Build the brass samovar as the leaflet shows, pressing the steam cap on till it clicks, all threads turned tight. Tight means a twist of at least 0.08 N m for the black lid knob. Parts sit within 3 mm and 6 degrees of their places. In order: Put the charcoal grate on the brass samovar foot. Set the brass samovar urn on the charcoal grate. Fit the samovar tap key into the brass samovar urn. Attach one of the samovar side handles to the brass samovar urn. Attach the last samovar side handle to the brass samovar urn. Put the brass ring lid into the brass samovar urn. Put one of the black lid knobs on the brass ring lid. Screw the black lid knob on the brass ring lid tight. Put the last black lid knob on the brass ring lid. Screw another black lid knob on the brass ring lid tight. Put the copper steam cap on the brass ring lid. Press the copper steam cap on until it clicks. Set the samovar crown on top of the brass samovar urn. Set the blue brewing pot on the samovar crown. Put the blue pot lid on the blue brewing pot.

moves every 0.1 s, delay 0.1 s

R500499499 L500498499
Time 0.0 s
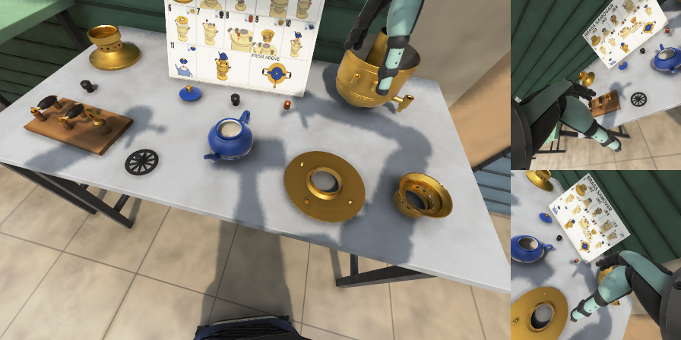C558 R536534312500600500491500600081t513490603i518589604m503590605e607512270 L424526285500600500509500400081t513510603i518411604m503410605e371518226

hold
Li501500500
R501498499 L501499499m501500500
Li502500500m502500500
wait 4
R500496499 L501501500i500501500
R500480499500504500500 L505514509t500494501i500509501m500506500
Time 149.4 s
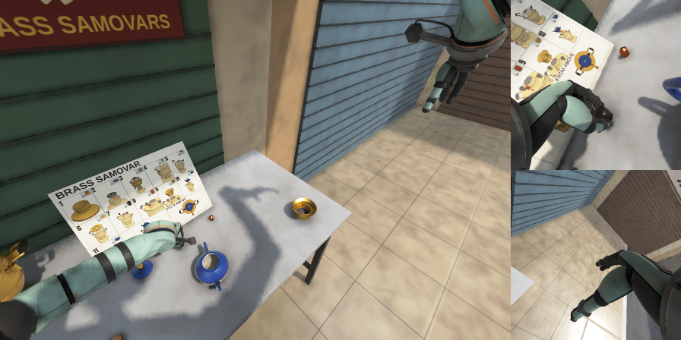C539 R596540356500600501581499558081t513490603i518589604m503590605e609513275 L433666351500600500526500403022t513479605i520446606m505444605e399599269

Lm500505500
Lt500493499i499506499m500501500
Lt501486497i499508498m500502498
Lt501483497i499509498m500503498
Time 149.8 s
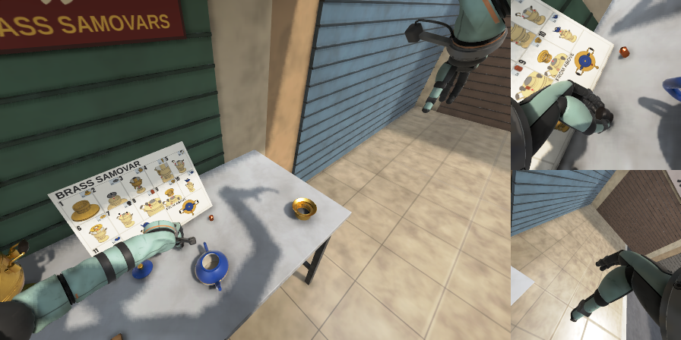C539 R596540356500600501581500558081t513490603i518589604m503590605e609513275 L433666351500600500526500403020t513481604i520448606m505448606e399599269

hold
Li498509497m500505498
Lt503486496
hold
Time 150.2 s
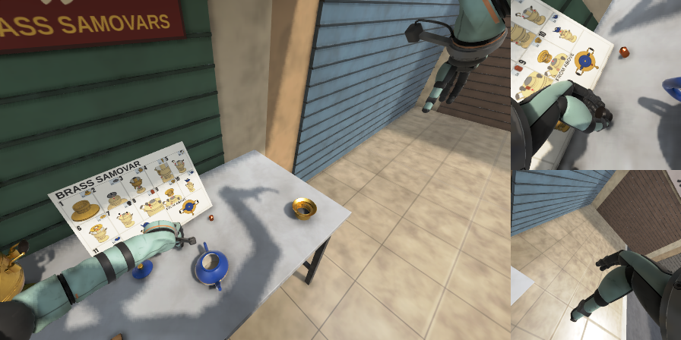C539 R596540356500600501581499558081t513490603i518589604m503590605e609513275 L433666351500600500526500403018t511478605i521448606m506447605e399599269

hold
L500482499501498500500
L500464499501496500500t503485496i498510497
L499454499500493500500t503484496m499506498e490485505
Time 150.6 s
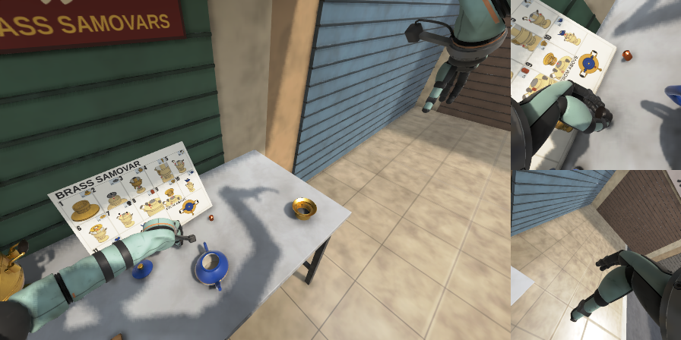C539 R596540356500600501581500558081t513490603i518589604m503590605e609513275 L433660351500600501528501404018t512478605i521448606m506447605e398598269

L498449498499490500500t503482495i498511496m499507497e492483507
L496446497499488500500i497512496e493484507
L491447495500487500500t504482495e493484505
L484450492500486500500e490484502
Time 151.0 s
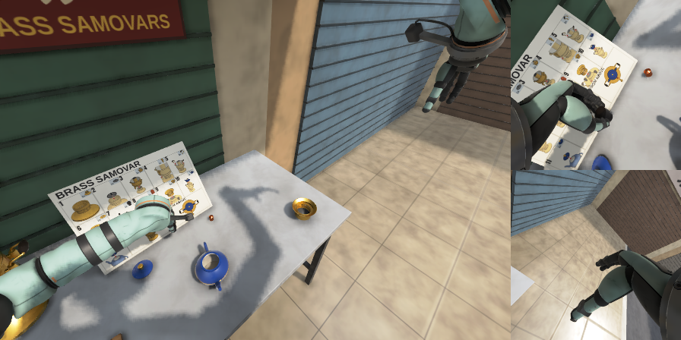C539 R596540356500600501581499558081t513490603i518589604m503590605e609513275 L432641351500600500540500409017t512478605i521448606m505448605e394592271

L477453489500485500500
L470458485500485500500
L464464482499484500500
L459472480499483500500
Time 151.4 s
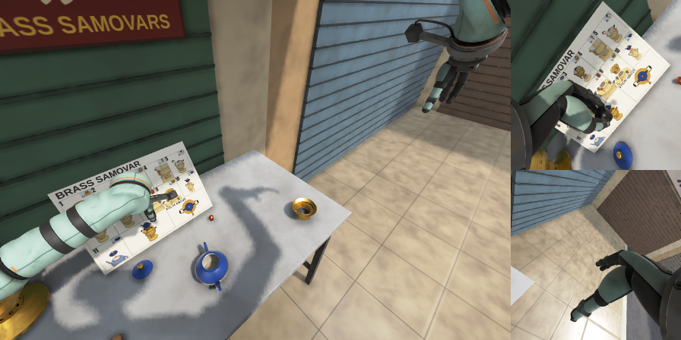C539 R596540356500600501581500558081t513490603i518589604m503590605e609513275 L420620345500600501562501421018t513478605i520448606m505448605e387585269

L456478479500482500500
L454483478500482500500
L453486477499483500500
L452487477499483501500
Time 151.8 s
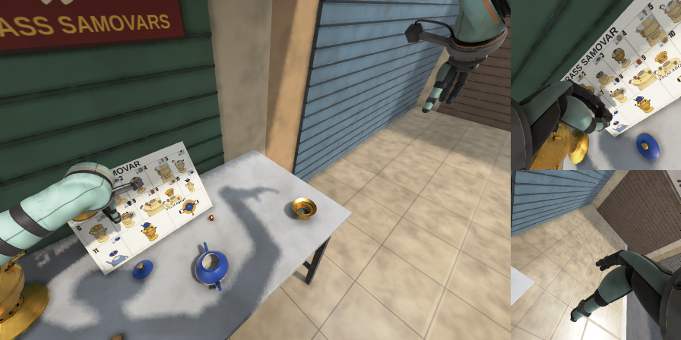C539 R596540356500600501581500558081t513490603i518589604m503590605e609513275 L401611336500600501580500440018t513478605i520448606m505448605e378578262

L453486477499482501500
L453486477500483500500
L453487477500484500500
L454487477499484500500
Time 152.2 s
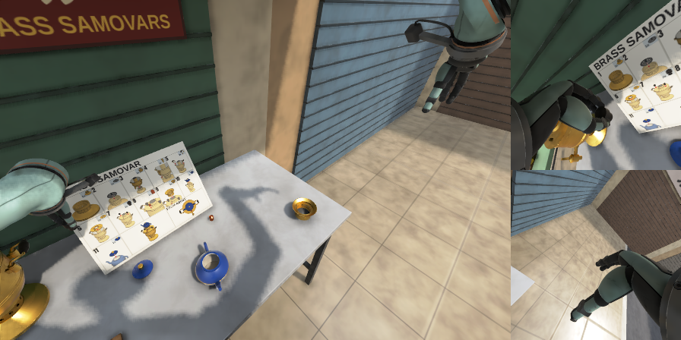C539 R596540356500600501581500558081t513490603i518589604m503590605e609513275 L380606327500600501593500462018t513478605i520448606m505448605e370569251

L454487477499484500500t502481494
L454487477500485501500
L454488477500487501500
L453492477500488501500
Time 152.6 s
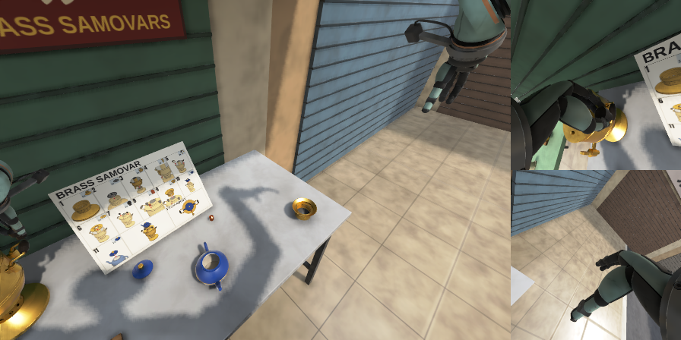C539 R596540356500600501581499558081t513490603i518589604m503590605e609513275 L360601317500600500599500485017t512478605i520448606m505448605e366560241

L455497478500489501500
L467507483500492500500
L482515490500495500500
L492512495
